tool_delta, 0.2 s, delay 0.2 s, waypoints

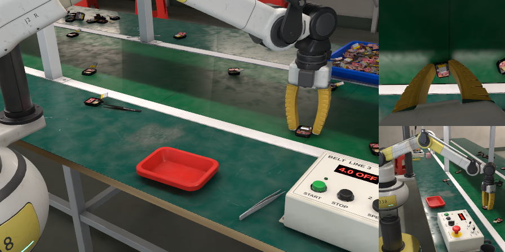R 257 515 970, 0 100 0, 90 0 -44, 35. Camera 1282, -2 46 89, 100 4 0

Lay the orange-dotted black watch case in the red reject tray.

R483488468500500500496
